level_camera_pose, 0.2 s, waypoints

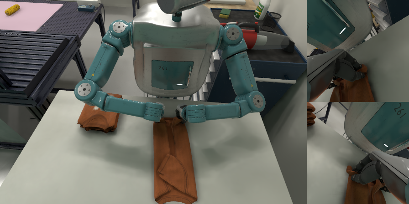R 28 732 503, 0 100 0, 35 0 94, 3, tips 15 34 125, 23 51 126, 4 52 126. L 154 733 497, 0 100 0, 30 0 -95, 2, tips 15 -35 125, 23 -50 126, 4 -54 125. Base. Camera 751, 1 77 64, 100 -1 0
R507683376500600500535500594003t500500500i500500500m500500500 L539683374500600500530500405002t500500500i500500500m500500500 B500500500

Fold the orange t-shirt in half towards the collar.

R507683376500600500535500594000t503524492i496485493m501492496 L539684374500600500530500405000t503475491i496515494m501506497
